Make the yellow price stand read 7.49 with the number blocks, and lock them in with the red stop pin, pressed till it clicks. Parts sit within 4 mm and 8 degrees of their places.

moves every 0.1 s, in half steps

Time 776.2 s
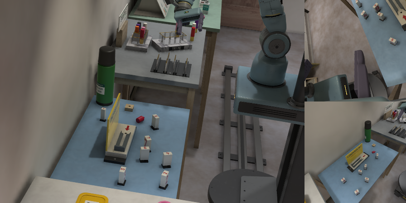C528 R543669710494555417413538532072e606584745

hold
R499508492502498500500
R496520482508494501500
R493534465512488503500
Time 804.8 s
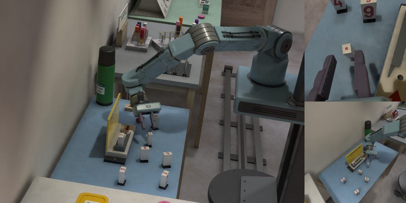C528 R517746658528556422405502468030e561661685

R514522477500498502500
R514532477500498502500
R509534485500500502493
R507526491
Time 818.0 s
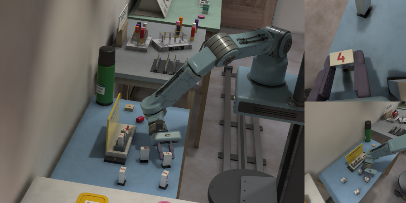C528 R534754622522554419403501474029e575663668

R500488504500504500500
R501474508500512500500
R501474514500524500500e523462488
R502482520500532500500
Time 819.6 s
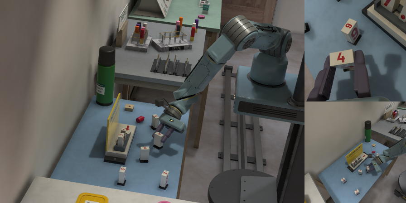C528 R524746645444555438426501567029e588645663

R477496532500538500500
R477496534500538500500
R476494536500538500500
R477494534500538500500
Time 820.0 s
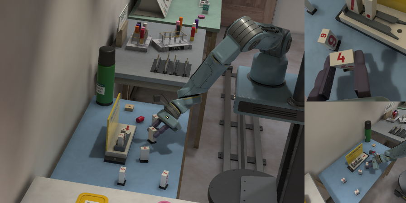C528 R519744652429555457449501586029e592644660

R472496536502538500500
R469496535502538500500
R466494537500538500500
R464494539500538500500
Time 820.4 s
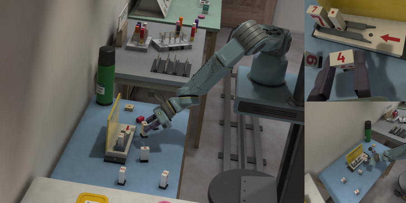C528 R512743661419555479476500597029e596646657

R460496538500538500500
R456496538500538500500
R454498538500538500500
R456502538500536500500
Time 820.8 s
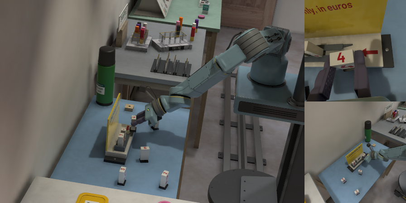C528 R502743669417556503505501600029e598652654

R469508527502528500500
R482512516502516500500
R493510507
R498504504500502500500
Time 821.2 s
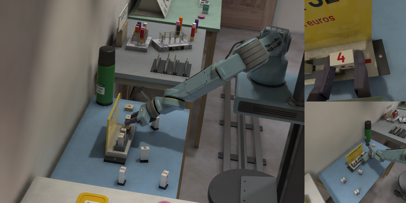C528 R499745672418555513515500599029e599660652

R500500500
hold
R500502500
R498508496
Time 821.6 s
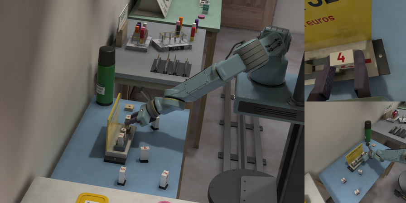C528 R499745672418555513515500599029e599660652

R497514492500500502500
R496512482
R497506474
R495506469
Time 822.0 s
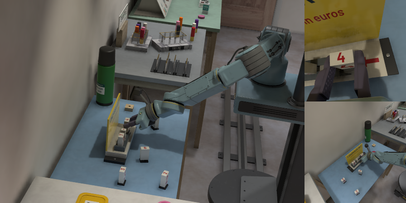C528 R498746669417554513516500599029e601665650

R497506470
R497506470
R497506470
R498504480
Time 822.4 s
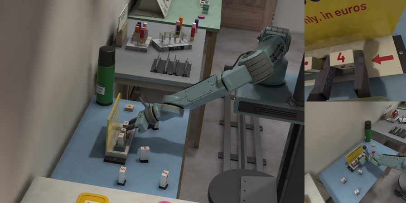C528 R497746662417554513516500599029e604669648

hold
hold
R500504498
R500500500500500500500
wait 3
R500500500500500500510
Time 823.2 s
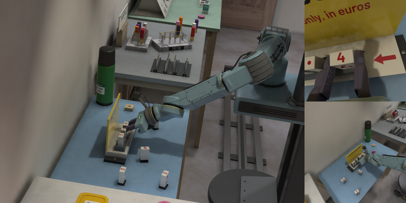C528 R497746662417554513515500599029e604669648

R500500500500500500506
hold
hold
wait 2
R502502502
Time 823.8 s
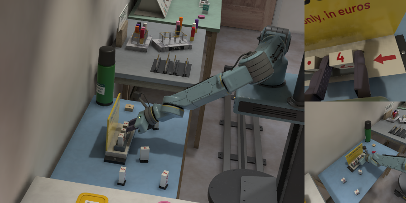C528 R497746662417554513515500599035e604669648

R506500503
R514490499500500498500
R525480494500498498500
R531474489498490498500
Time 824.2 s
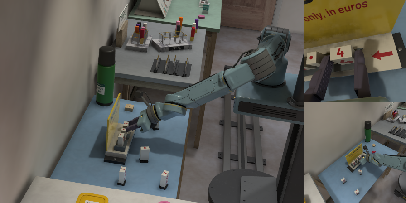C528 R500744662417555512515500599035e606666648

R532476485500480498500
R520484482500472498500
R508496479500466496510
R500498478500462496500
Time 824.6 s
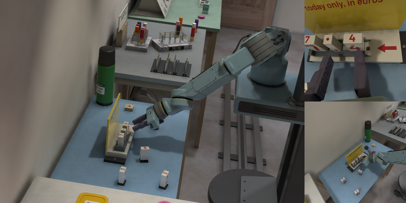C528 R505741658418557496495500600036e602652652

R500498476498460496500
R502500476499462494500
R502500478501462494500
R502500478502462496500e449472547
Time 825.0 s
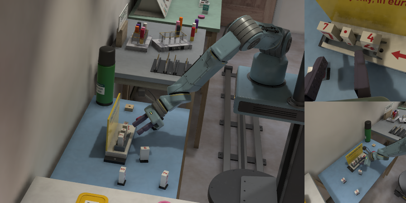C528 R506741652425560473466500594045e591643662

R502502480502462496500
R502500480502460496500
R504500480502460496500
R504500480502462496500
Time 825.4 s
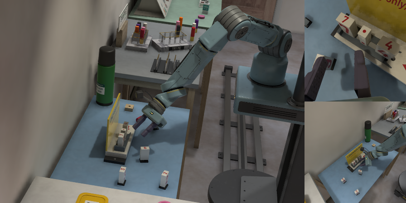C528 R506741648437562453440500580045e581639671

R504502480502462496500
R504502480502462496500
R504502482504462496500
R506500482504462496500
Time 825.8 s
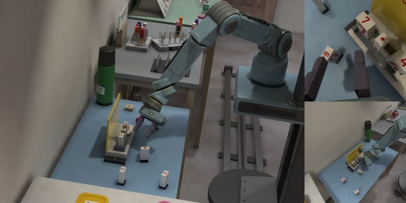C528 R508741643455565439420500560045e574638679

R506500482504462496500
R506502482504462498500
R506502482504462498500
R506502482504462498500
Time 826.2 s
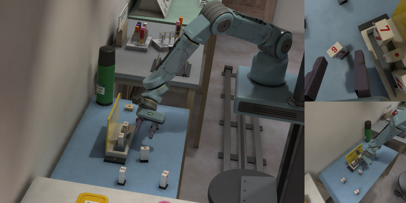C528 R509741639475567430406501534045e569640684

R506500482504462498500
R508500483504462498500
R506502484504462498500
R506504484504462500500
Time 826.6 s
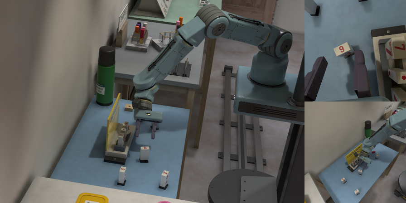C528 R510741636494569428400501509045e566645685

R506506484504464500500
R505512486504472500500
R503518492502480500500
R503512494
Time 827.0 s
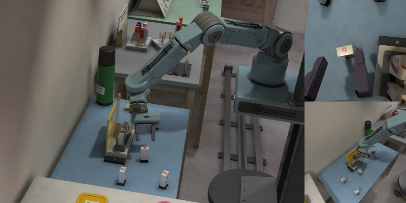C528 R512744632512571431401501484045e563652685

R500504498500498500500
hold
hold
R501512494
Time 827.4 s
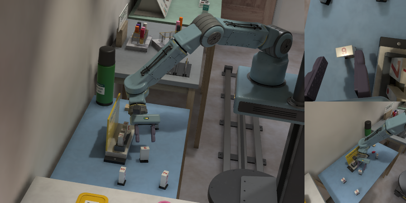C528 R512744632513571431402501483045e563652685

R503524488
R505532486500498500500
R507532487500498500493
R507526491
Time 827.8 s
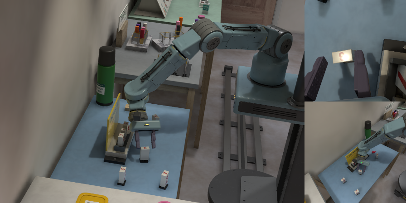C528 R513750630513571431402501482045e563658683

R507516495
R502506496
R502502498
hold
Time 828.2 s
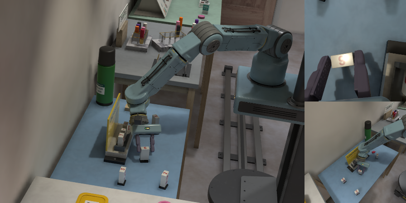C528 R513753629513571431402501482038e563659683

R500500500
hold
hold
hold
R500500500500500500481
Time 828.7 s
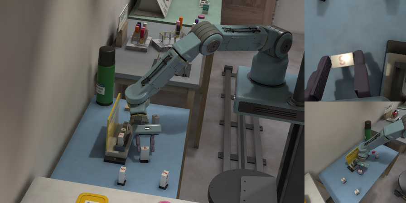C528 R513753629513571431402501482038e563659683

hold
hold
hold
hold
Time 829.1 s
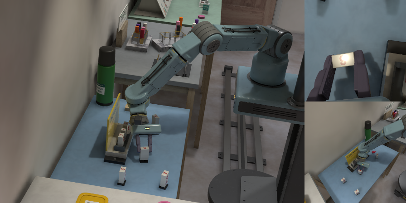C528 R513753629513571431402501482029e563659683

hold
hold
hold
R500478504500504500500
R497458508500510500500
